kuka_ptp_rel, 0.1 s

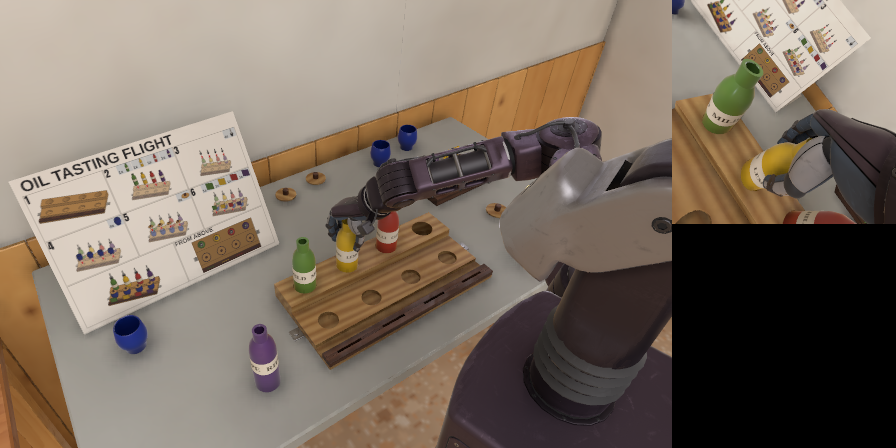R joints 97 67 -110 116 53 -54 60, 501 -254 106, 0 -1 -100, 100 5 0, 37, tips 12 15 105, 18 63 106, 3 65 106, -10 59 102, -23 59 92. Torso joints 670. Base. Camera 46 278 766, 50 -56 -66, -74 -67 0

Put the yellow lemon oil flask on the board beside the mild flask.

PTP_REL {A1 0.02, A2 -0.06, A3 0.03, A4 -0.06, A5 0.07, A6 -0.03, A7 -0.03}
GRIP(22.0)
SET_thumb({thumb_x 0.0, thumb_y -6.5, thumb_z 1.5})
SET_index({index_x 0.4, index_y 3.1, index_z 0.6})
SET_middle({middle_x -0.2, middle_y 3.0, middle_z 0.9})
